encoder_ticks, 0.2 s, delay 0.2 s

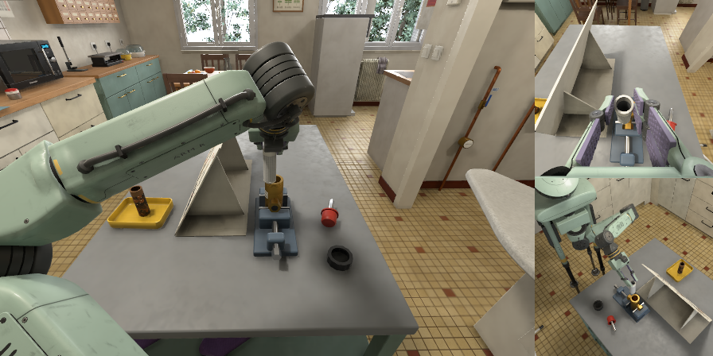R joints -74 110 55 120 -82 -86 117, 727 69 256, 73 13 -67, 17 -99 0, 31. Torso joints 578. Base. Camera 244 11 487, 83 11 -55, 13 -99 0
1209,3295,2675,3417,1110,1066,3381,31,578,0,0,2048

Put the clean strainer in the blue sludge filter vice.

1242,3277,2716,3391,1158,1114,3415,20,578,0,0,2048
